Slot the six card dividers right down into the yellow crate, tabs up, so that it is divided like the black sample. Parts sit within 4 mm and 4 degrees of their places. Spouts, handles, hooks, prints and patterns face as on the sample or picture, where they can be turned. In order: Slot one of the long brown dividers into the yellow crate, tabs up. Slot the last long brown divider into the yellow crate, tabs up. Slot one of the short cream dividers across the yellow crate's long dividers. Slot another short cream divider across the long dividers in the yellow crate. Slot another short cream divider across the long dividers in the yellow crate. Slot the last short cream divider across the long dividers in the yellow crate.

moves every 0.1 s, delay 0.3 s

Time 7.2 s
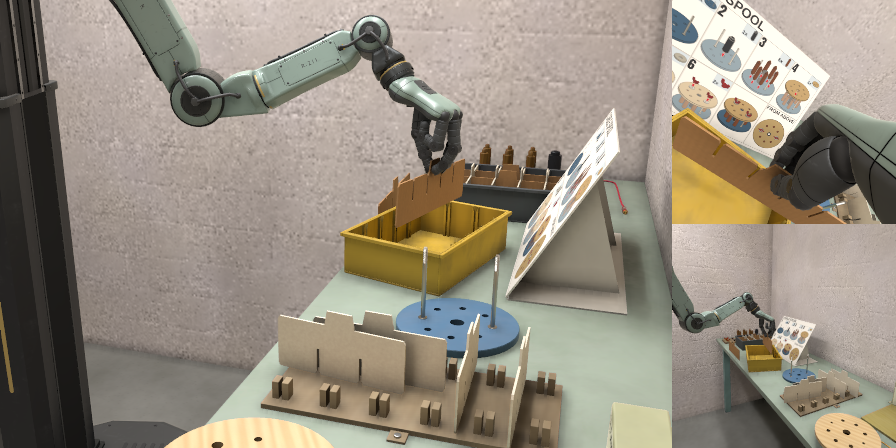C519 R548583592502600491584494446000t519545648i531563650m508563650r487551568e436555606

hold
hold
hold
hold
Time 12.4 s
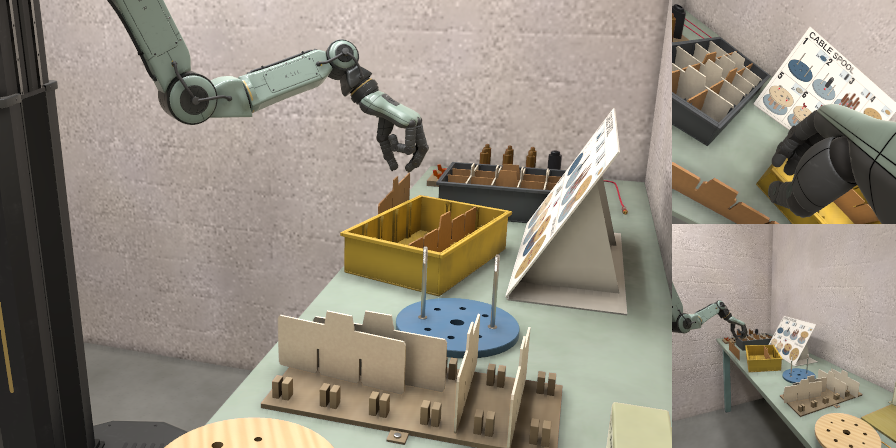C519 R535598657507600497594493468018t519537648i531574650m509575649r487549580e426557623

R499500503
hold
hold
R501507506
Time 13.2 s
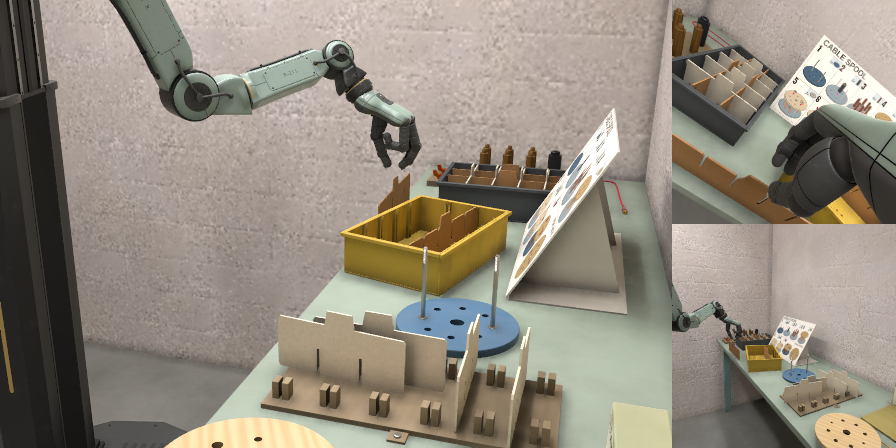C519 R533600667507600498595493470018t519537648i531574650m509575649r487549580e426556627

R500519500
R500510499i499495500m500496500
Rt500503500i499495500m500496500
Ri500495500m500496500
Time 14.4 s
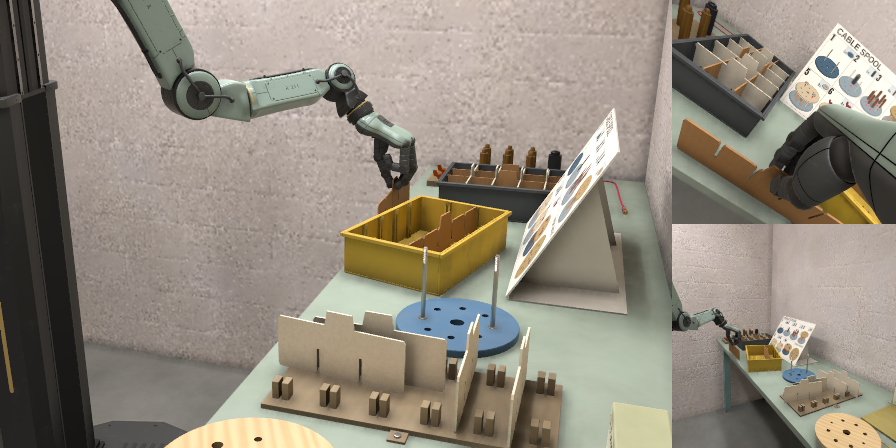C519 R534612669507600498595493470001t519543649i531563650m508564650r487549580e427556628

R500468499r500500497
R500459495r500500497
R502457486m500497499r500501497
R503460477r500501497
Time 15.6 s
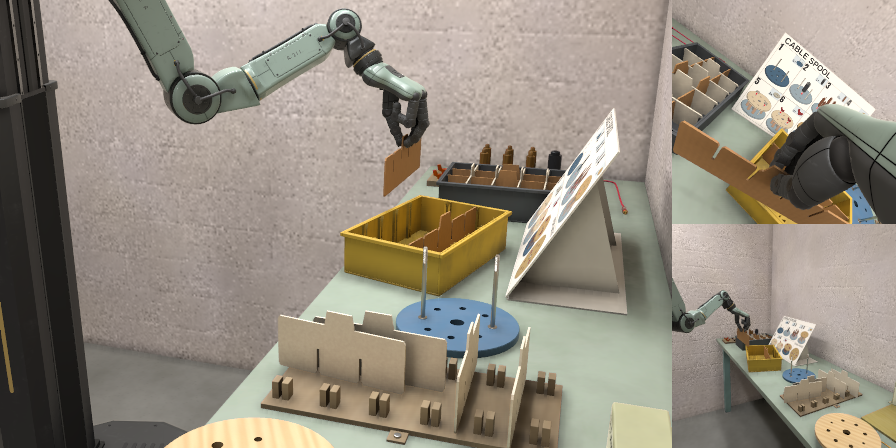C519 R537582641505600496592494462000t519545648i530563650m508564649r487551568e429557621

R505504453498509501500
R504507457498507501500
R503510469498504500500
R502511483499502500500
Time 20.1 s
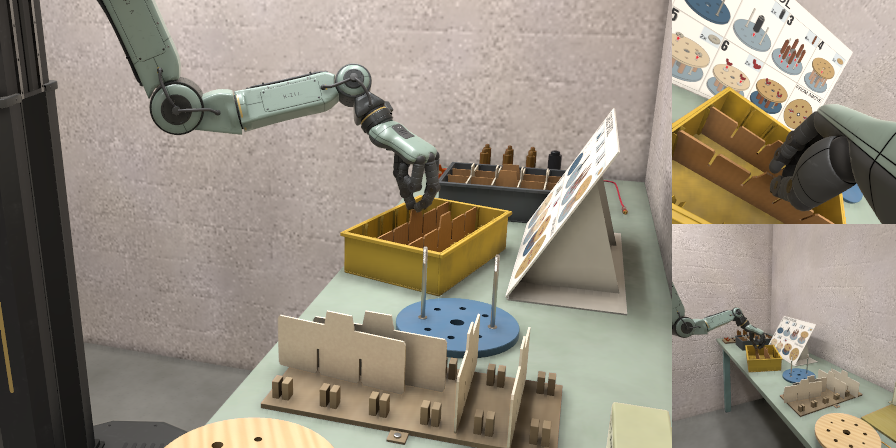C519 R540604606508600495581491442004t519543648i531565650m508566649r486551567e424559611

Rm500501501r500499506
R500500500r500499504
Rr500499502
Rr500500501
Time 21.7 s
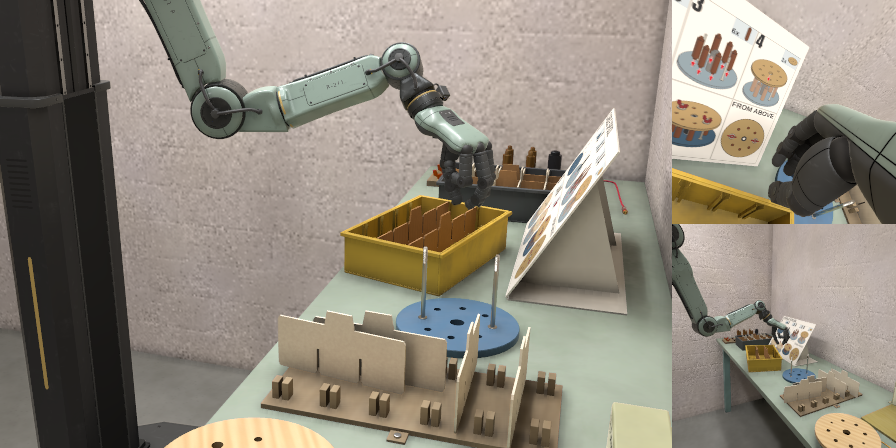C519 R560593568506600494567491426018t519537648i531575650m508574650r487548580e449559596

B527499467
B518499477
R498498502 B509499489
R499498503
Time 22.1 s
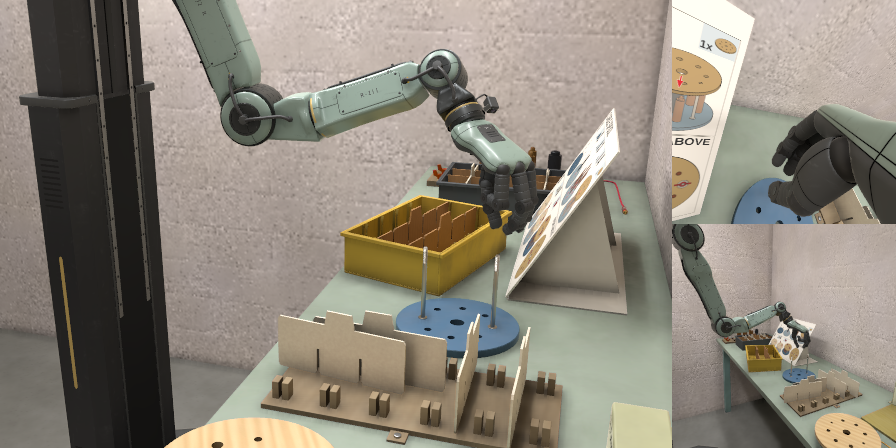C519 R569594539505600493555491417018t519537648i531575650m508574650r487548580e465559582

hold
hold
hold
hold
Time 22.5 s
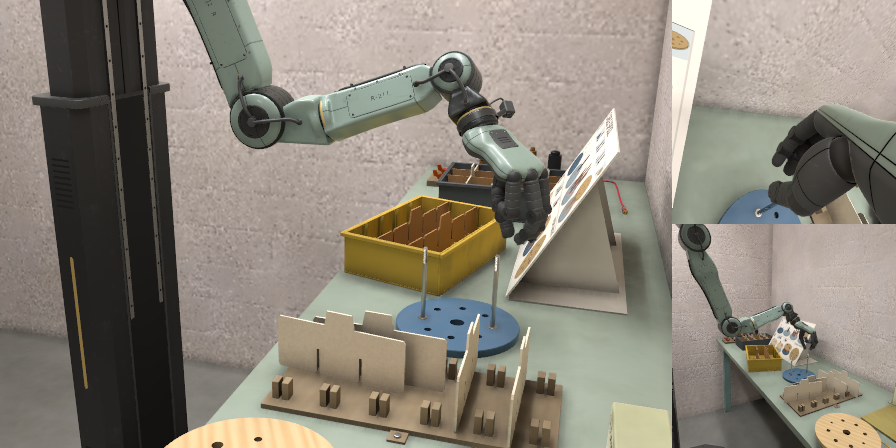C519 R571593527505600493550491414018t519537648i531575650m508574650r487548580e469559578

R493501494500501500500i500499500m500499500 B500500500
R484501488500502500500t501504499i499497499m500497499r500500499
R475501481500506500500t501501500i500499500m500499500r500499500
R470501476500511500500r500500501
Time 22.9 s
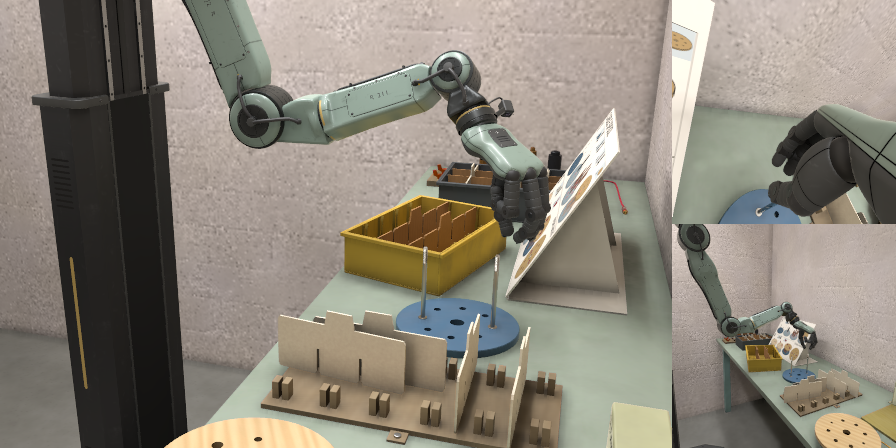C519 R571593528505600492550491414018t519537648i531575650m508574650r487548580e469559578

R469502474500515500500r500500501
R470503475500517501500
R470502476500518501500
R470502476500518501500
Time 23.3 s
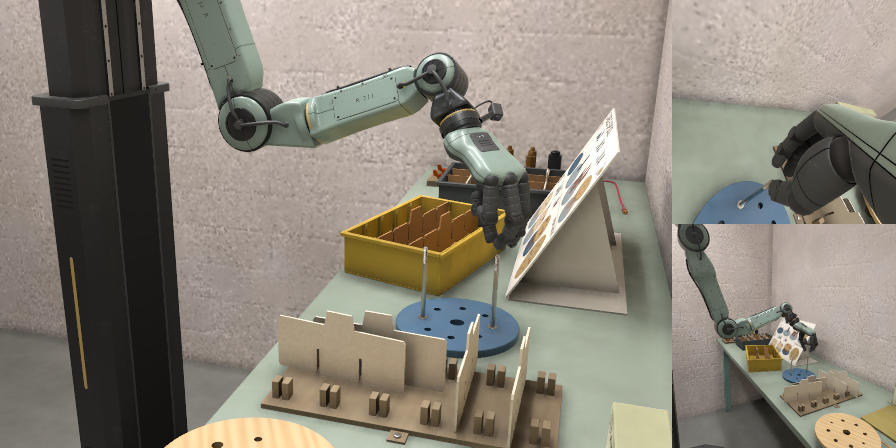C519 R561594520504600492542491410015t520539648i531574650m508573650r487548580e464560577

R471502477500517501500
R471502476500517500500
R470503476501518500500
R470503476501518501500
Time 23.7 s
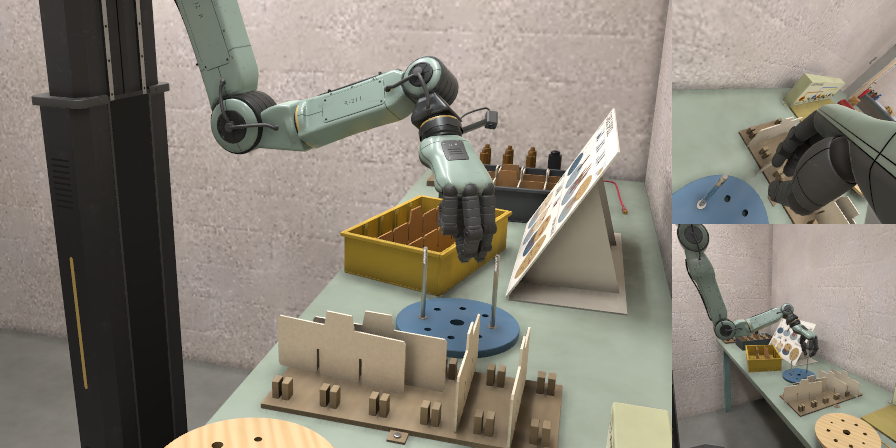C519 R548595509502600492517492402016t520538648i531574650m508573650r487548580e461561576

R471502476500517501500
R471501476500517501500
R469502475500516501500
R468502474500513501500
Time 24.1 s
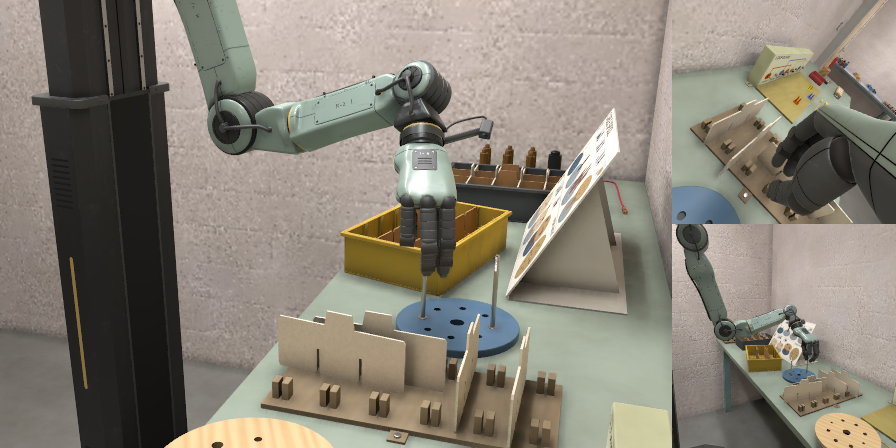C519 R535596498500600493490493401016t520538648i531574650m508573650r487548580e460561573

R474501479500508500500
R482501485499504500500
R490501493
hold
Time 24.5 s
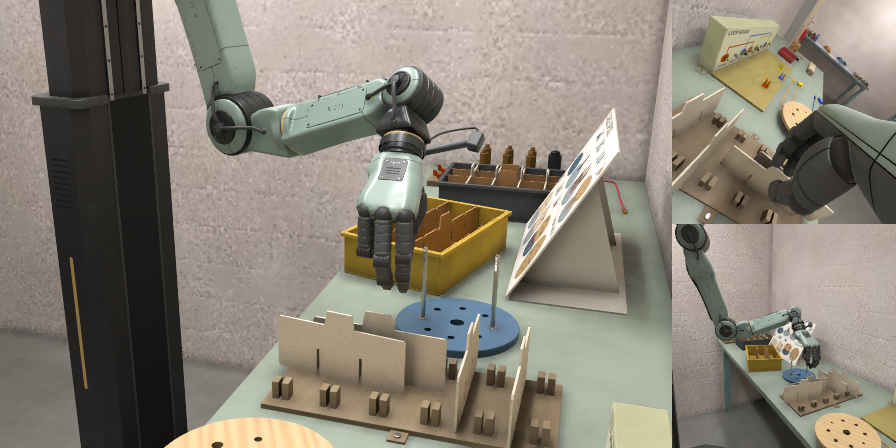C519 R521597487498600494467494406016t520538648i531574650m508573650r487548580e460560569

hold
hold
R501507499
R501514498
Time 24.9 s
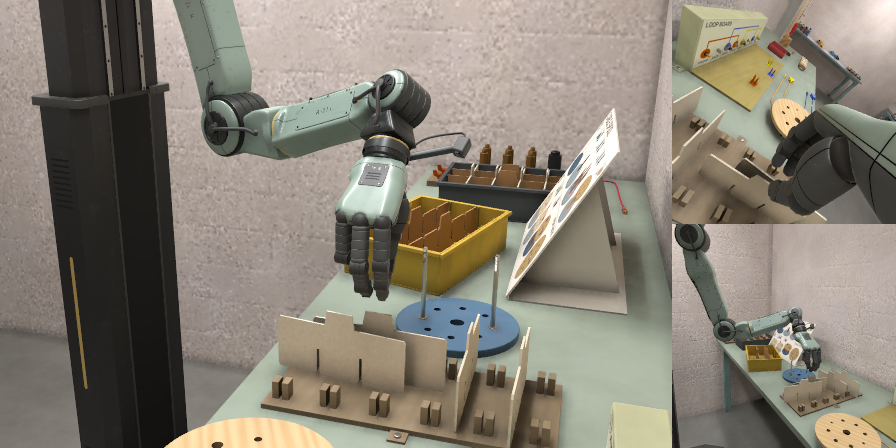C519 R516597483498600494464493407016t520538648i531574650m508573650r487548580e458560569

R500519498
R500520498t500501500i500498500m500498500
R500519499t500504500i500494500m500494500
R500516500
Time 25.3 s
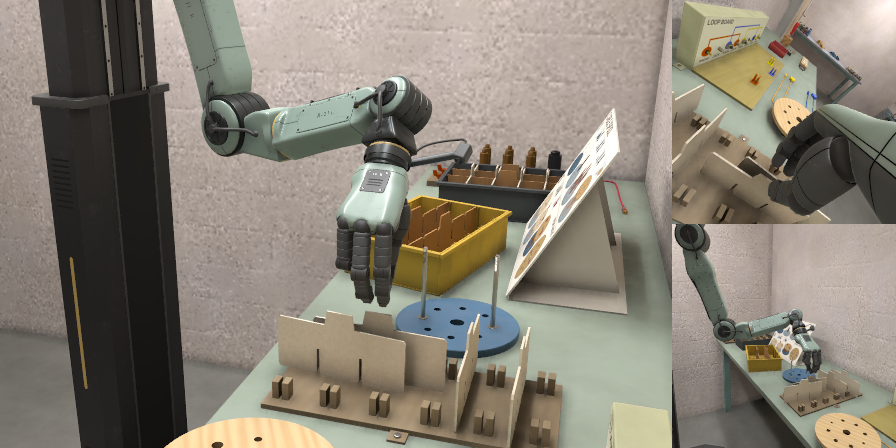C519 R516600482498600493464493407016t520538648i531574650m508573650r487548580e458560569

R500509501t500504501i500494500m500494500
Rt500504501i500494500m500494500
Rt500505500i500494500m500495500
Rt500507499
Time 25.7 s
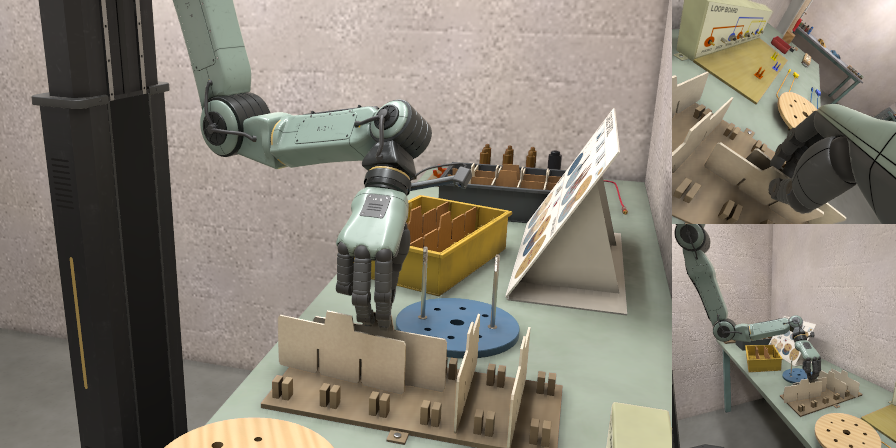C519 R517608482498600493464493407010t520541648i531570650m508569650r487548580e458561569

Rt500504499i499498499m499498499r500500499
Rt500508497i499497498m499496497r500500497
Rt500510497i498496498m499495497r500500496
Rr500500496
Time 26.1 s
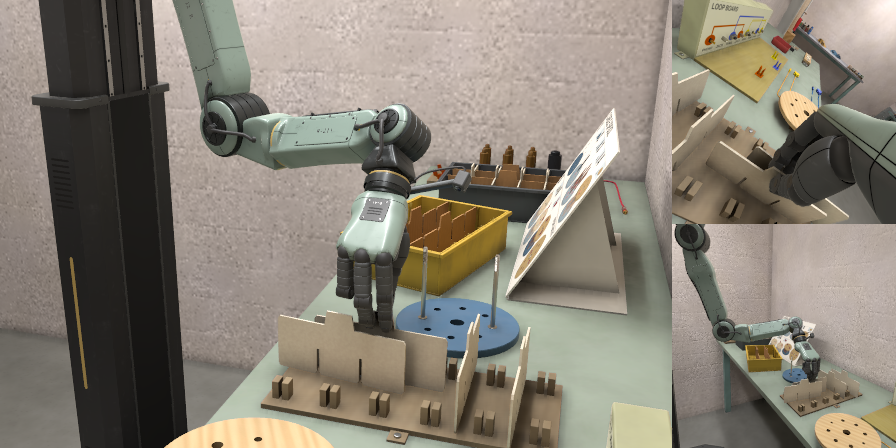C519 R517609482498600493464493407000t520544650i531564651m509564651r487548580e458561569

R500498500t501509497r500500496
R500490500i499495498r500500497
R500479500r500500497
R500464501r500501497
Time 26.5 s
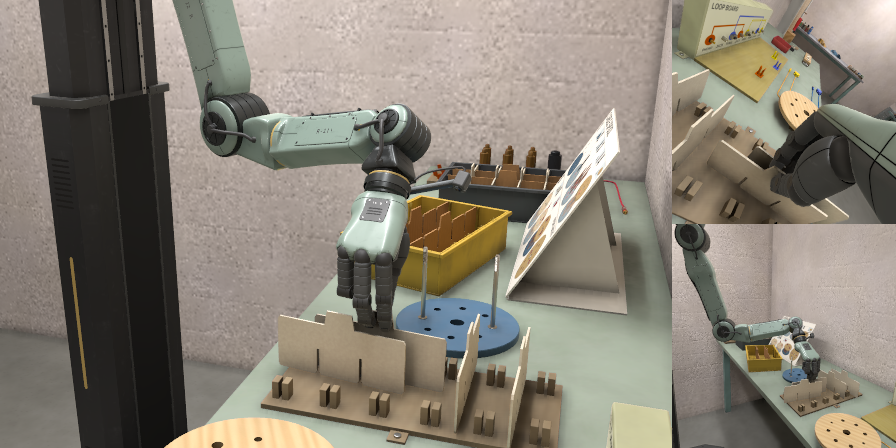C519 R517609482498600493464493407000t519546649i531564650m508563650r487548577e458561569

R501453504
R504450511501500501500r500501497
R506451519
R509457529r500501497
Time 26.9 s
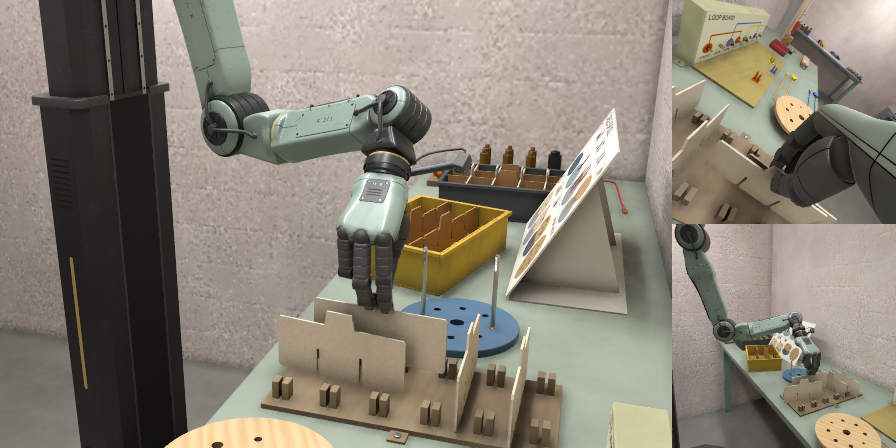C519 R517600482498600493464493407000t519546649i530564650m508563650r487549572e458560569

R512464538500498500500
R514474545500494501500
R515483548501490501500r500502499
R513491544502485501500
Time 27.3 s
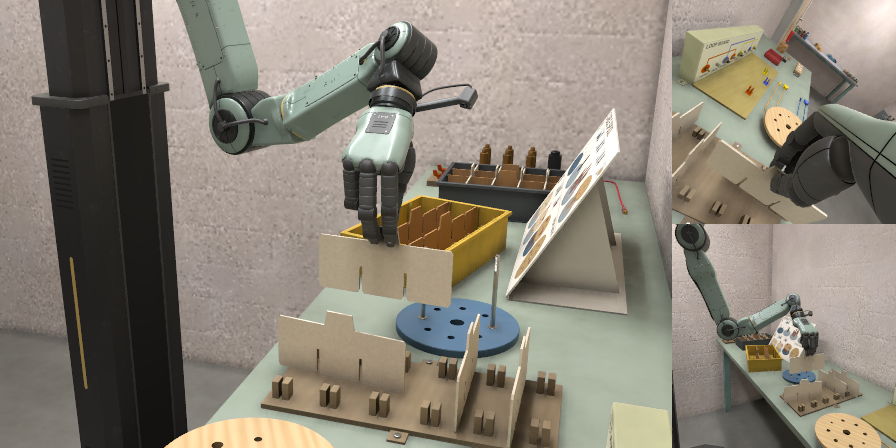C519 R519579490498600493464493407000t519546649i530564650m508563650r487550569e462559568

R511496538501482501500
R510499532501481501500
R508500528501481500500
R507500525501481500500
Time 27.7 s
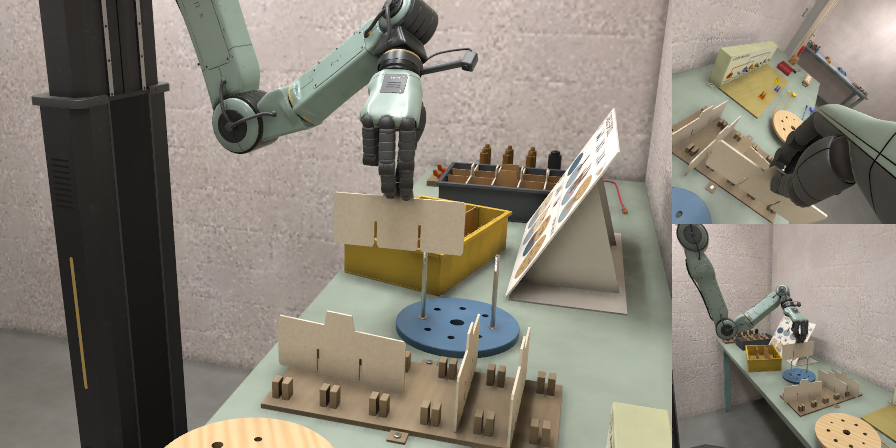C519 R524571510498600493478493403000t519546649i530564650m508563650r487552567e461561575

R507501524501481501500
R507501523501481501500
R507500523501481500500
R507500523501482500500
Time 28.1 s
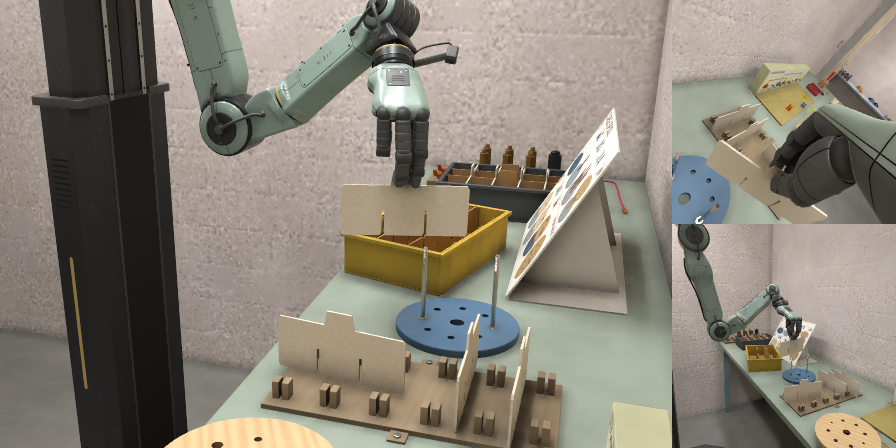C519 R528570522499600493507493400000t519546649i530564650m508563650r487552567e455563580

R507500523500482500500
R507500523500481500500
R507500523501481500500
R507500524501481500500
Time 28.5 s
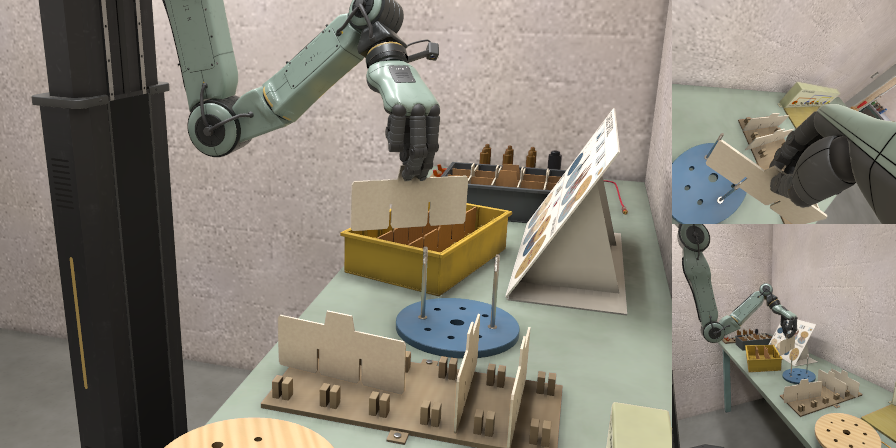C519 R531570533500600493535494406000t519546649i530564650m508563650r487552567e449564583

R507500523500481500500
R506500523500482501500
R507500523500482501500
R507500523500481500500
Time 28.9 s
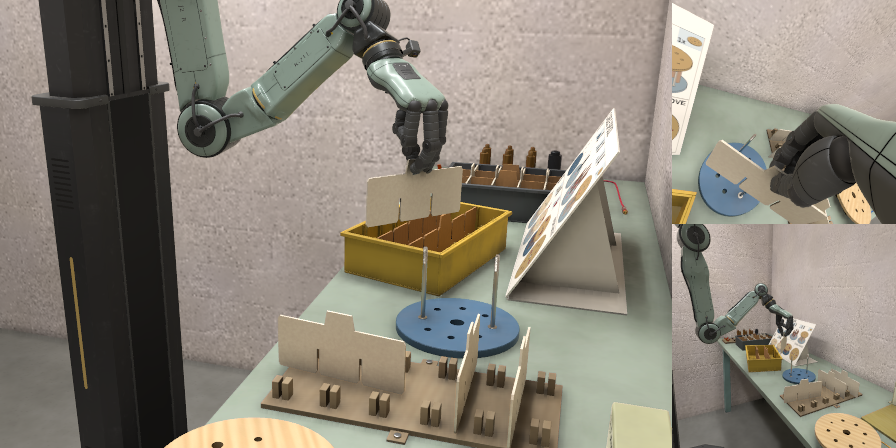C519 R534570543501600493560494420000t519546649i530564650m508563650r487552567e444565585

R506500523501481500500
R506500523501482500500
R507500523500482500500
R507500523500481500500t500509498
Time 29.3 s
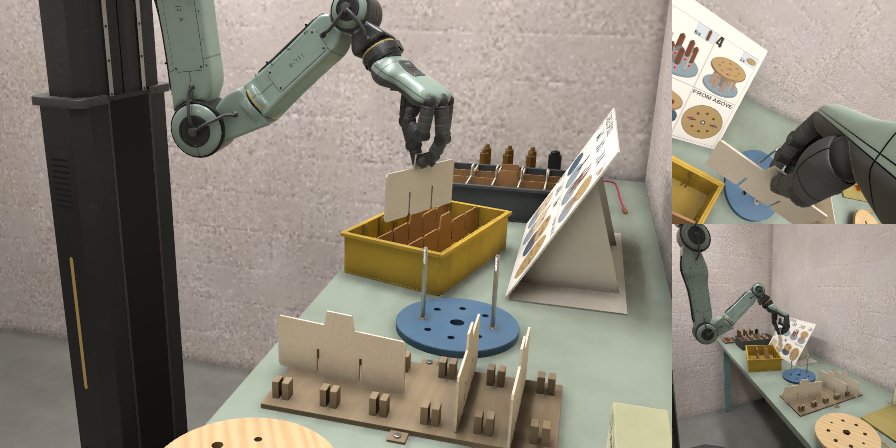C519 R537570554502600492580494441000t519546649i530564650m508563650r487552567e441565586

R507500523500481500500
R507500523500481500500
R507500523500482500500
R507499522500482500500
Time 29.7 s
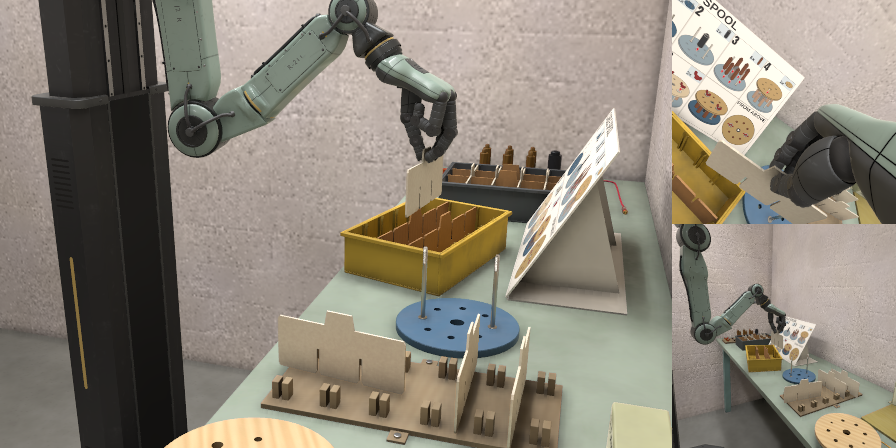C519 R540570564503600493594495466000t519545649i530563650m508563650r487552567e440565586

R507500522501481500500
R507500523501481500500
R507500523500481500500
R507500523500481500500
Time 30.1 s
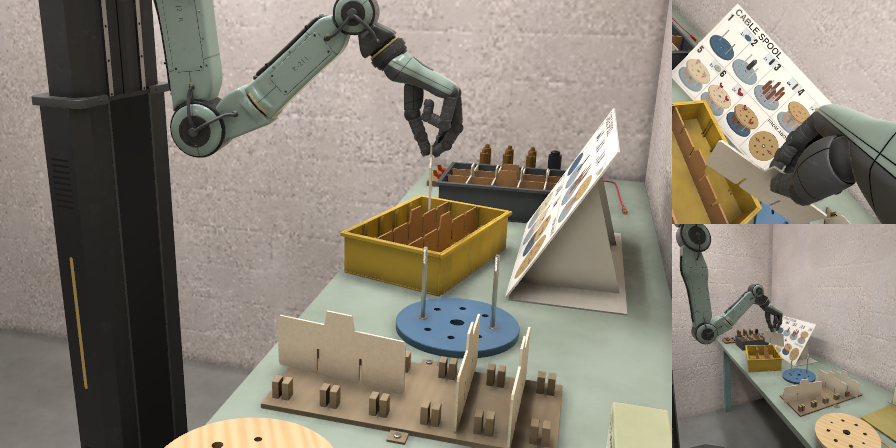C519 R543570574505600493600495494000t519546649i530564650m508563650r487552567e441565586

R506500523500482501500
R506500523500482500500
R507500523500481500500
R507501523500481500500
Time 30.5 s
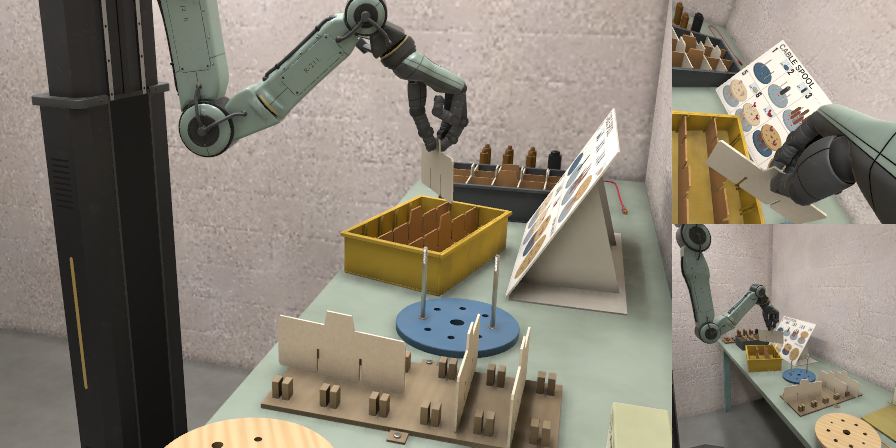C519 R546570583506600494598495520000t519546649i530564650m508563650r487552567e445564586

R507500523500482500500
R507501523500482500500
R507502524500481500500
R508504527500481500500
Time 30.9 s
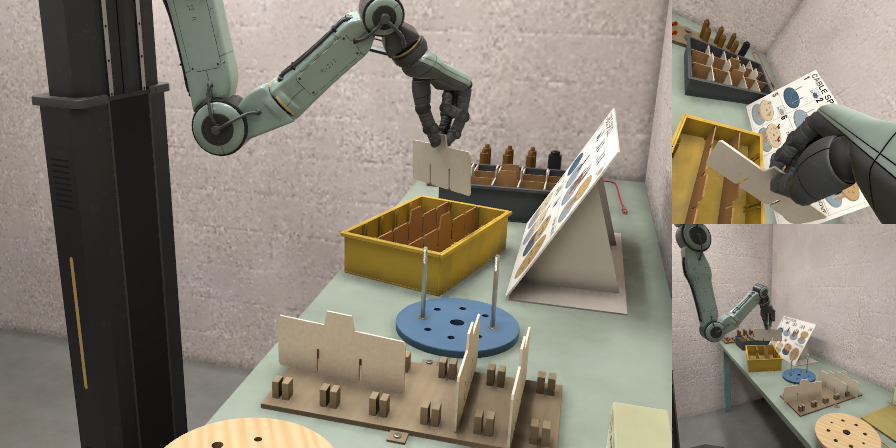C519 R549571594507600495588496547000t519546649i530564650m508563650r487552567e451564585

R510507531501482500500
R510514535501484500500
R510520534500487499500
R507523524500491499500
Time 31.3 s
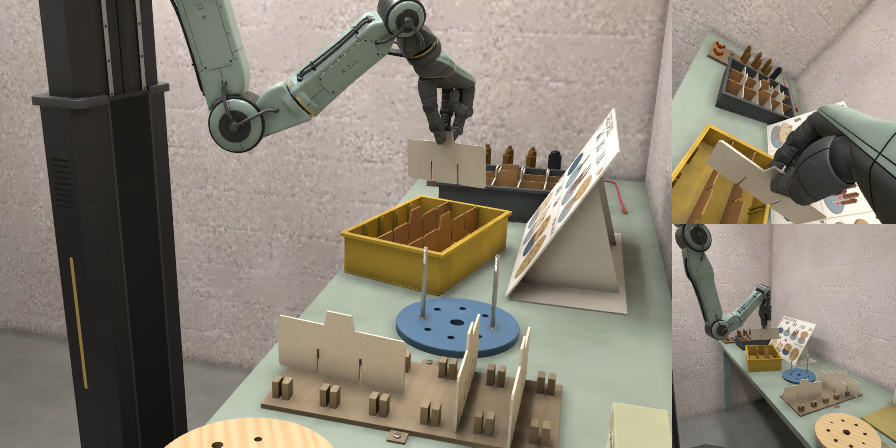C519 R552572606509600496569496572000t519546649i530564650m508563650r487552567e458562586

R503521512
R501513503
hold
hold
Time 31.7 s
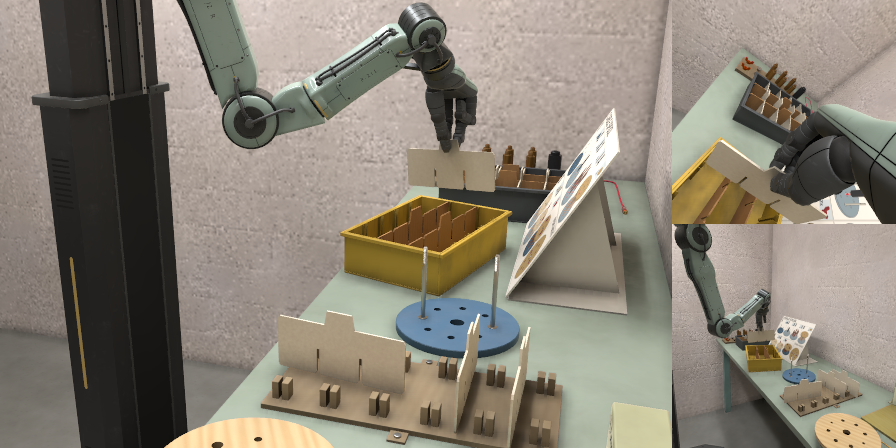C519 R556578619509600498554497584000t519546649i530564650m508563650r487552567e462561588

hold
R501501501
R502503502500501499500
R502504502
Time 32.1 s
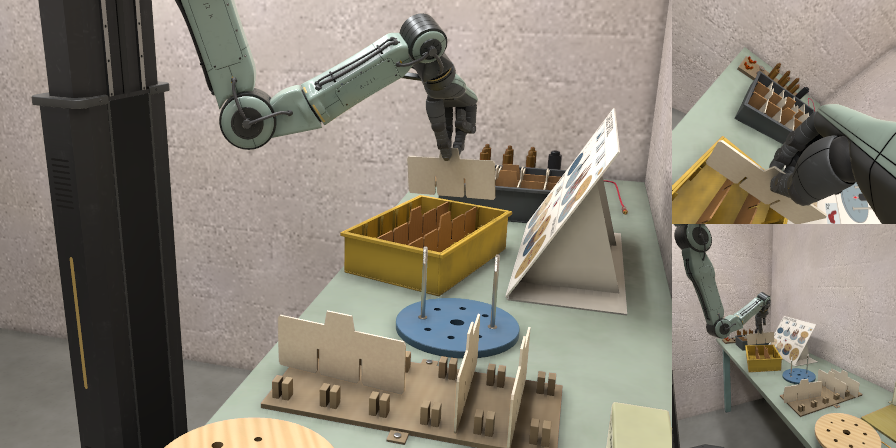C519 R557583621510600499553496585000t519546649i530564650m508563650r487552567e461562589

R501505501
R500509500
R500512500
R500513500t500509497i500496499
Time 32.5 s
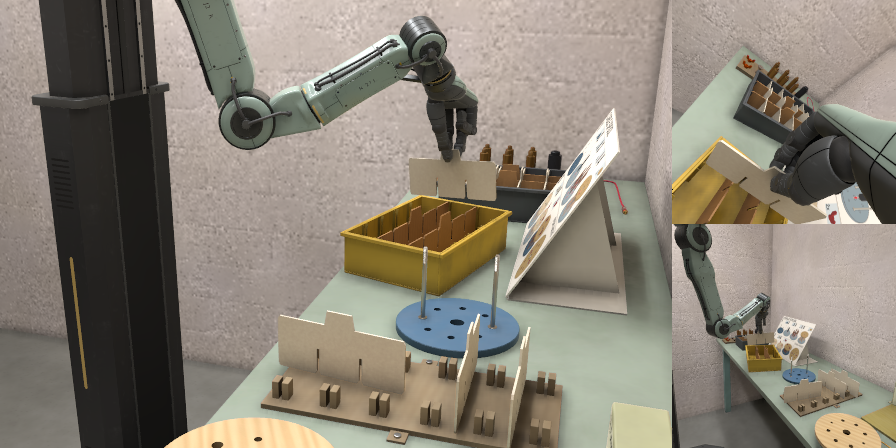C519 R557584621510599499553496584000t519546649i530564650m508563650r487552567e460562589

R500513500
R498510501
R498506501500500501500
R500505500502500503500
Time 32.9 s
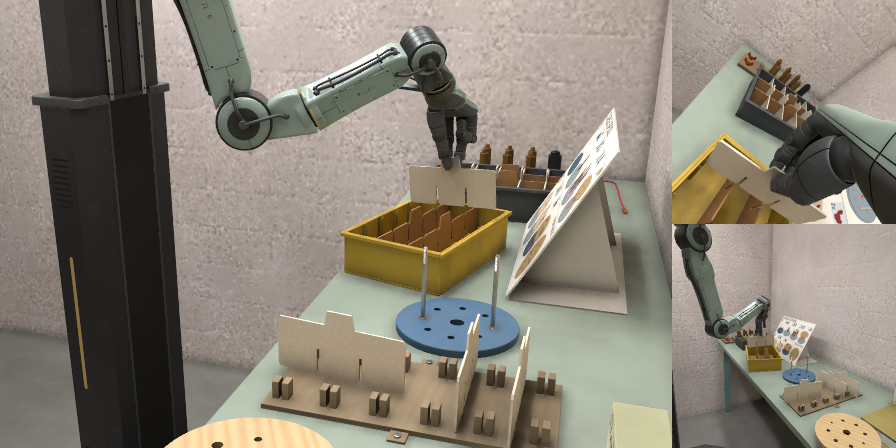C519 R557589621510599499553496584000t519546649i531564650m508563650r487552567e459562589

R503506498503500504500
R505508496503500504500
R505509496503500504500
R503506498
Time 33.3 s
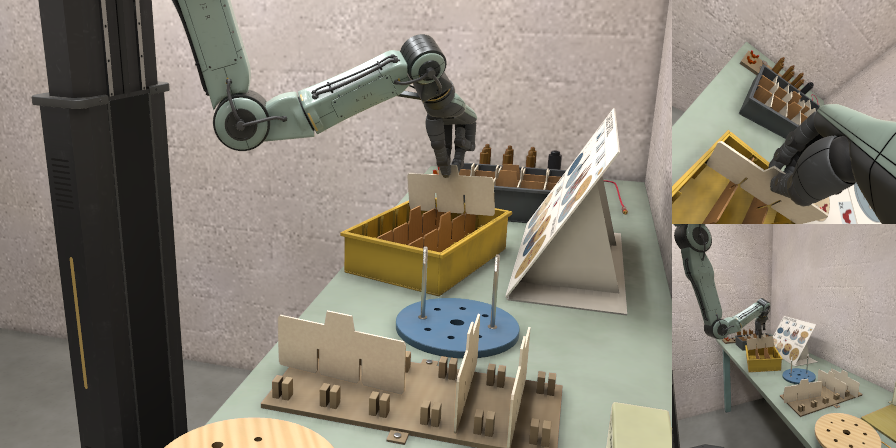C519 R557592622508600500554496584000t519546649i531564650m508563650r487552567e458562589

hold
hold
R500500500
R500502500
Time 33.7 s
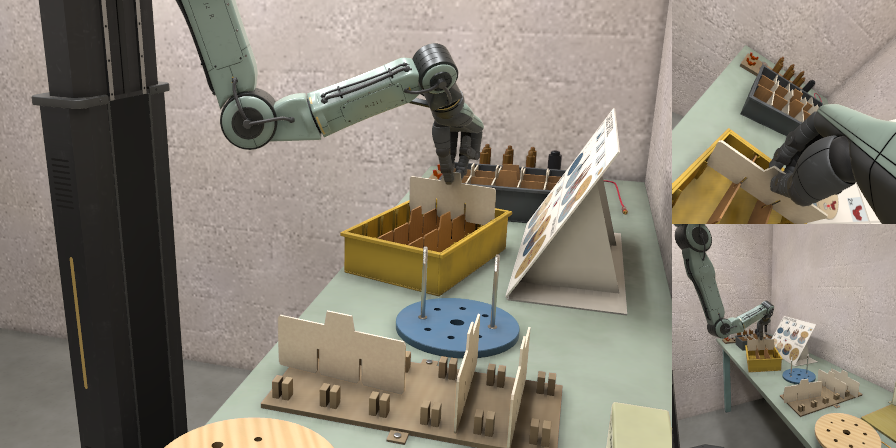C519 R559595621503600504554495584000t519546649i531564650m508563650r487552567e462561588

R500510500500500501500
R500519500
R501527500
R500531499
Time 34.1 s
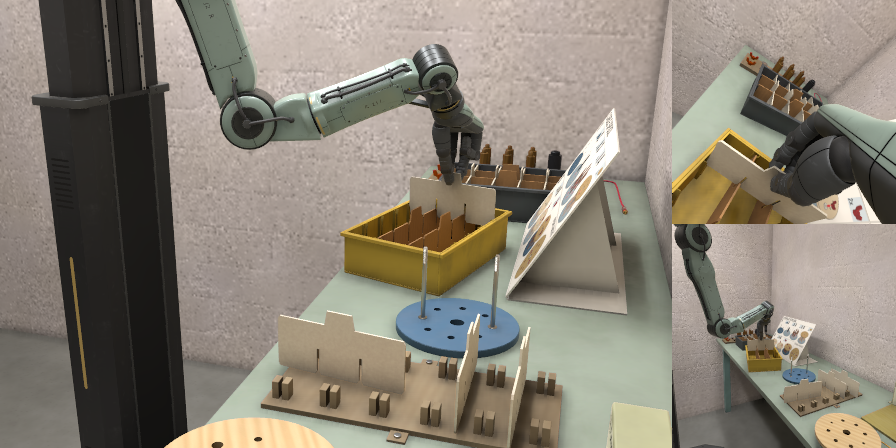C519 R559596621503600504554495584000t519546649i531564650m508563650r487552567e461561588

R499527499
R500519500
R500510500
hold
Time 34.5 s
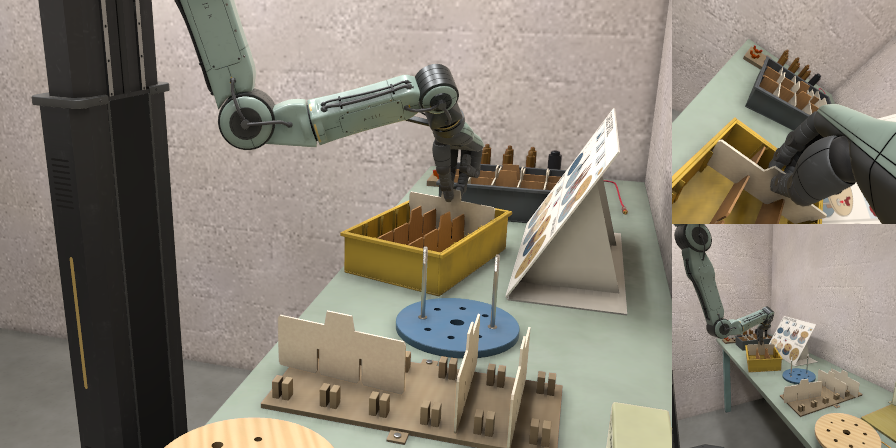C519 R559604621502600504554496584000t519546649i531564650m508563650r487552567e460562588

hold
hold
R500502500t500504499i499498499m500498499
R500501500t499500500i500500501m500499500
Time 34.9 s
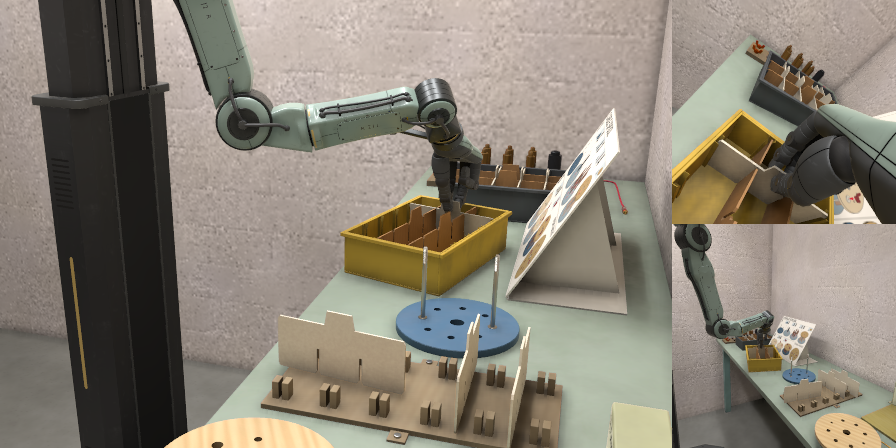C519 R559611621503600504554496584000t519546649i531564650m508563650r487552567e460562588

R500500500t500499500i500501500m500501500
R500498500
R500490500t500499500i500502500m500501500
R500481499501500500500i500502500m500501500
R499476492t500495500i500505500m500505500r500500501
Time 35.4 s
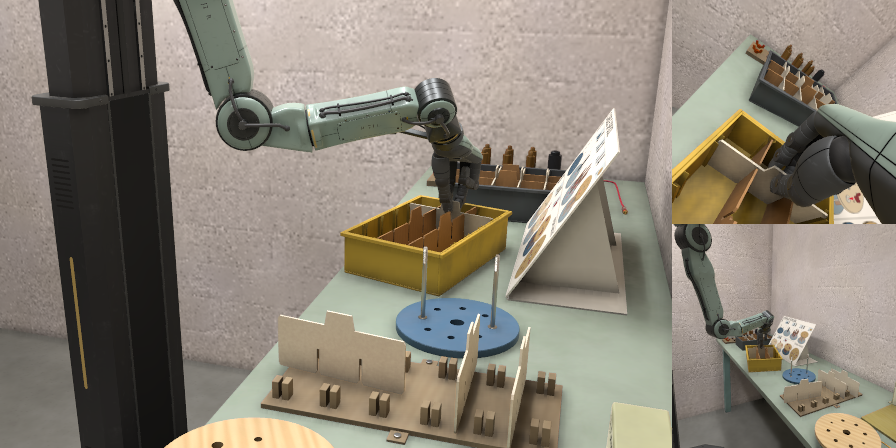C519 R559611621502600503554496584001t519544649i531565651m508564650r487552567e460562588

R498477482t500493499i500509499m500509499r500498505
R497482468500501501500m500508500r500496508
R496487455500502501500t500497500m500505500r500497508
R495491448500505500500i499501500r500499506
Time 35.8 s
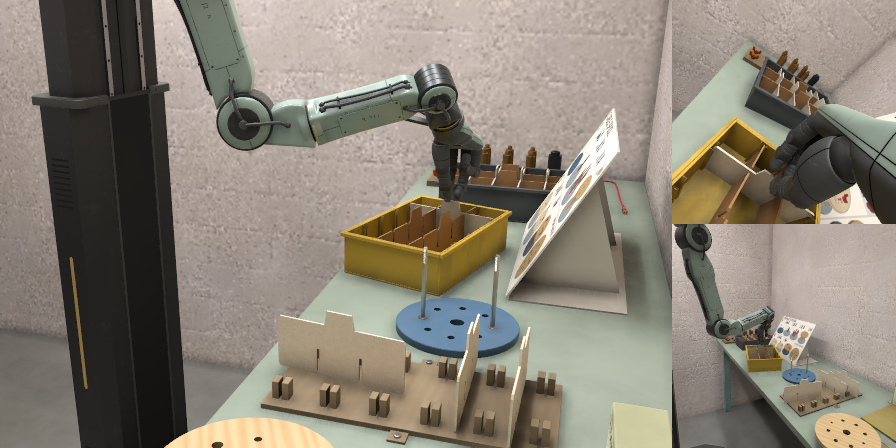C519 R558603618503600504554495584008t519541649i531568650m508568650r487552568e460562587

R495495446500509500500r500500505
R494498446499512500500
R494499447499515500500
R495500447499517500500t500501500
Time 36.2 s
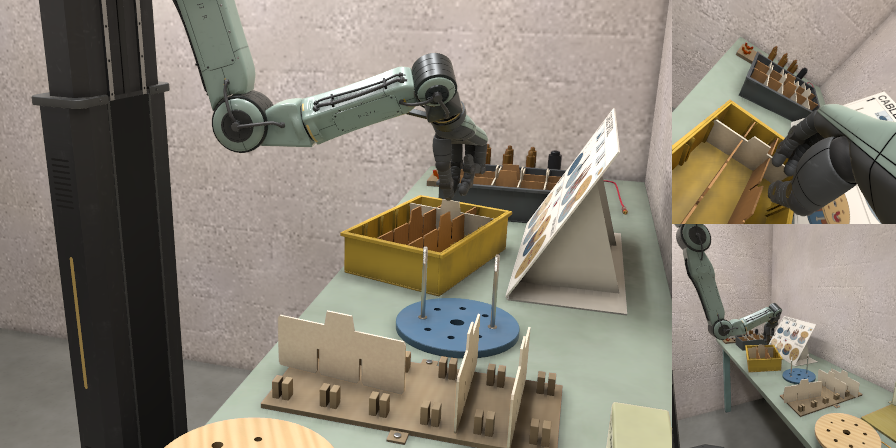C519 R557597598503600505559494581019t519537649i531575650m508574650r487549577e460562583

R495501446500517501500
R495501446500518501500
R495500446499518500500
R494500446499517500500
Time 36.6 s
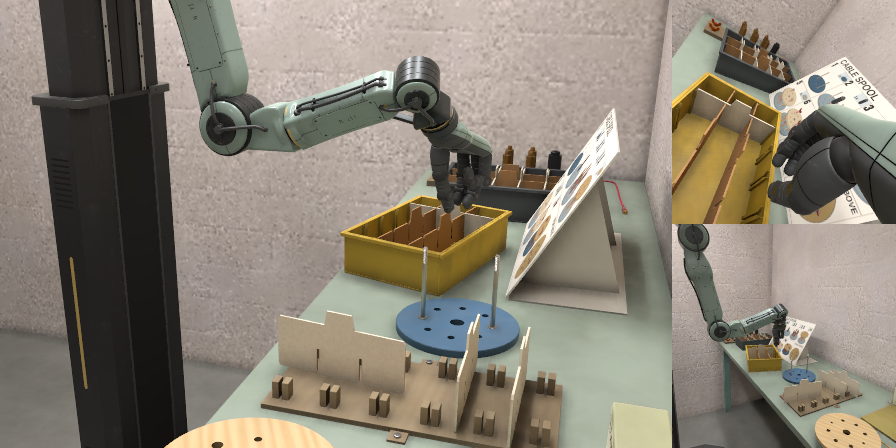C519 R555597575504600504576494565018t519537649i530574650m508574650r487549579e456563580

R494500446499517500500
R495501446499518500500
R495501446499518500500
R495500446499518500500
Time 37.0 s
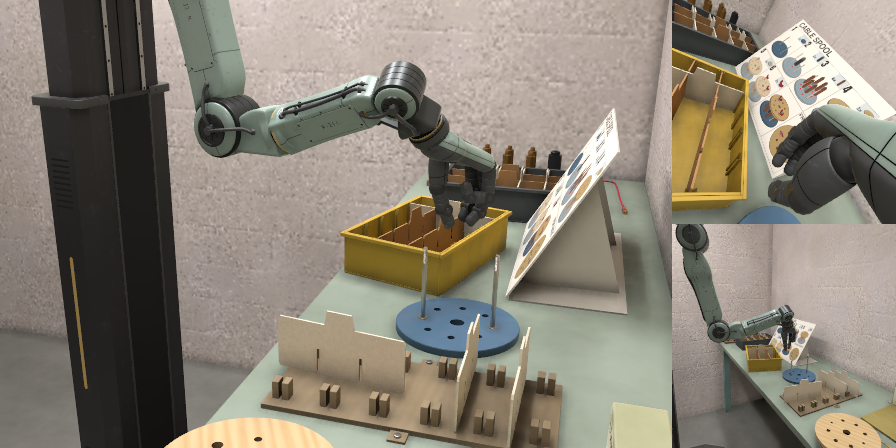C519 R552596551505600504590494543017t519538649i530574650m508574650r487549579e454563576

R495500446499518500500
R495500446498518500500
R496500446498518500500
R495500446499517500500
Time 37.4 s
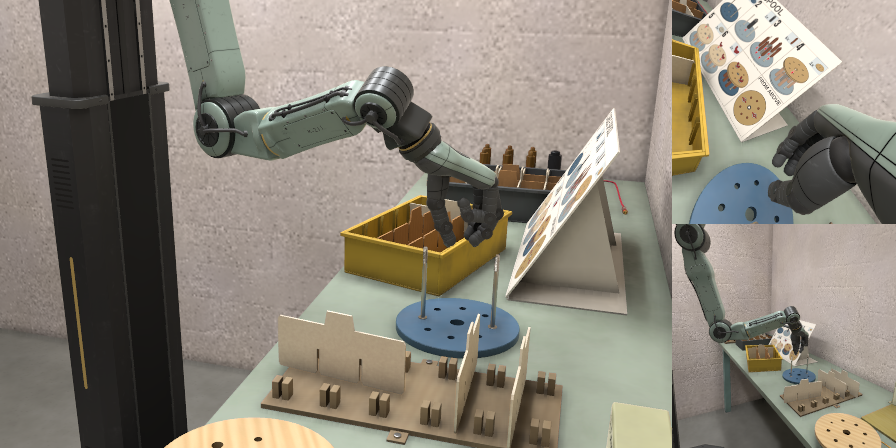C519 R550597527506600502598494518017t519538649i530574650m508574650r487549579e454562571

R495500446499517500500
R495500446499516500500
R495500447499514499500
R495500448499511499500
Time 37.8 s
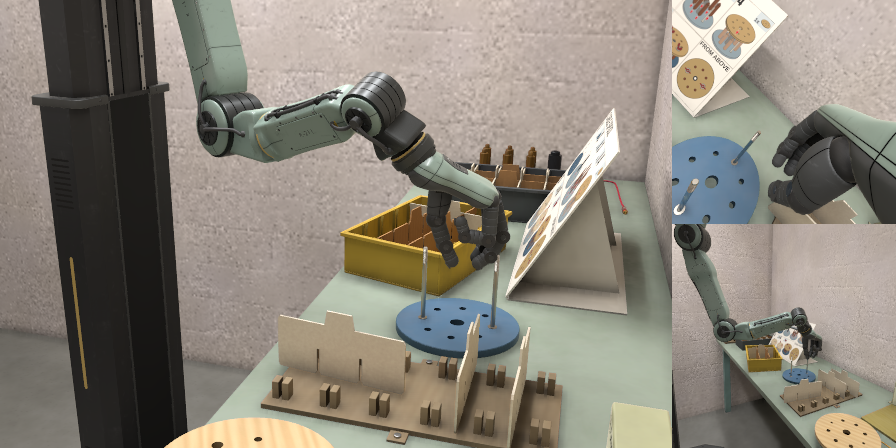C519 R548597504506600500599494492017t519538649i530574650m508574650r487549579e457560564

R496500451499507500500
R497500461499504500500
R498500473
R499499487
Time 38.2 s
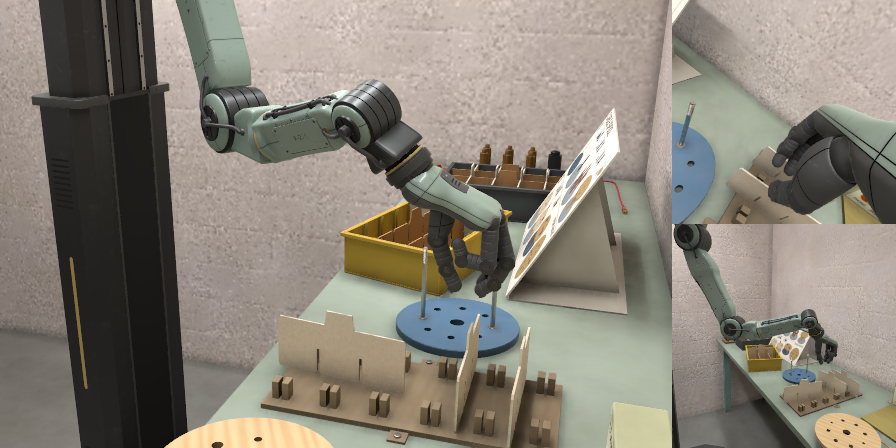C519 R546597481507600499596493473017t519538649i530574650m508574650r487549579e460556554

R500499496
hold
hold
R501508501499500500500
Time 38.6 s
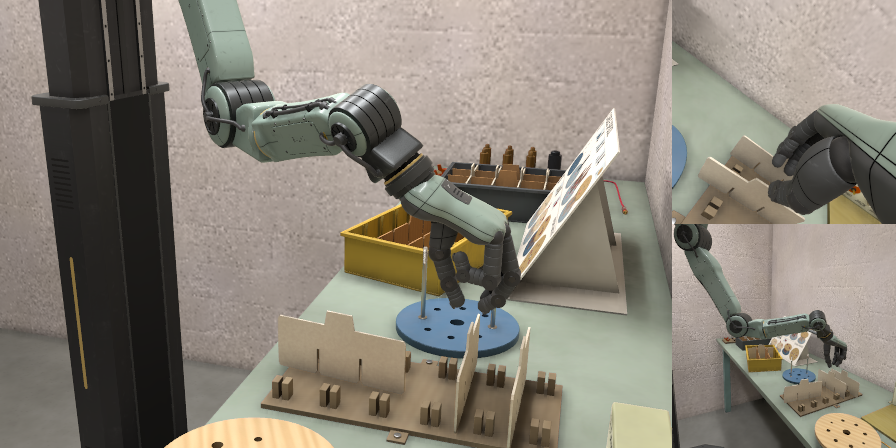C519 R545597471507600499596493471017t519538649i530574650m508574650r487549579e463552546

R501516501
R501522500
R501523500t500503500i500499500m500498500
R500521500t500506500i500495500m500495500
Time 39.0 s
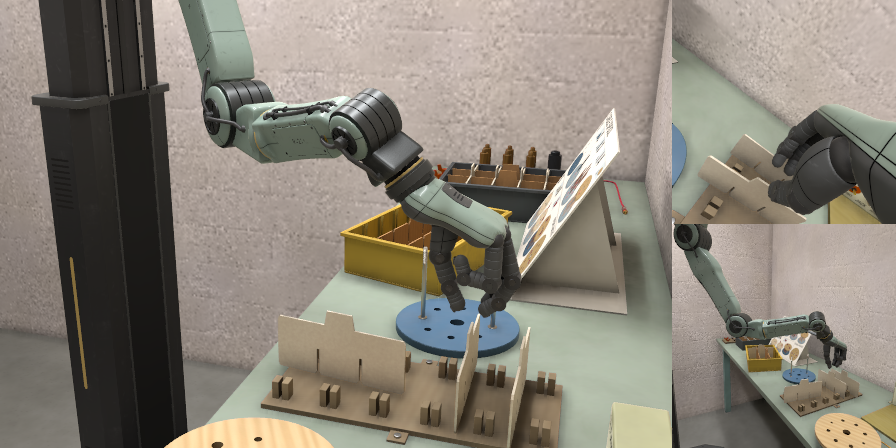C519 R546599471507600498596493471017t519538649i530574650m508574650r487549579e463552546

R500516500t500506500
R500509500t500506500i500495500m500495500
Rt500506500i500495500m500495500
Rt500506500i500495500m500495500
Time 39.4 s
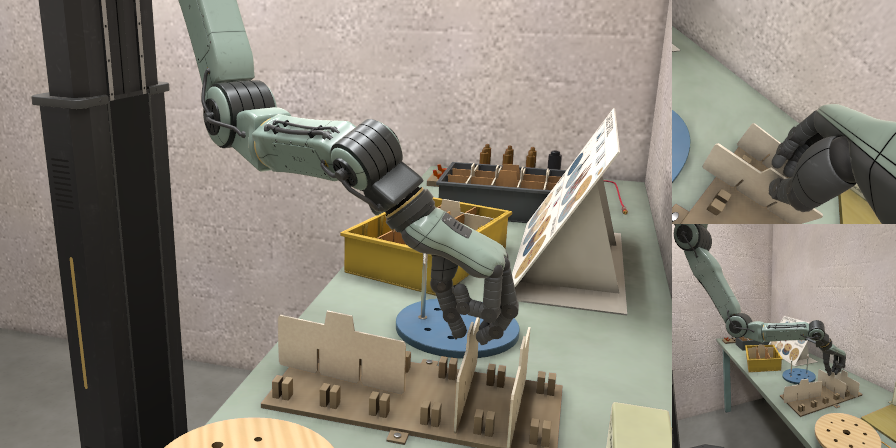C519 R546608471507600498596493471011t519542649i530572650m508571650r487549579e463552546

Ri500495500m500495500
Rt500503499i500499500m500499500
R500501500500500501500t501507497i499498499m500498498r500500499
Rt501511496i499497498m500497497r500500496
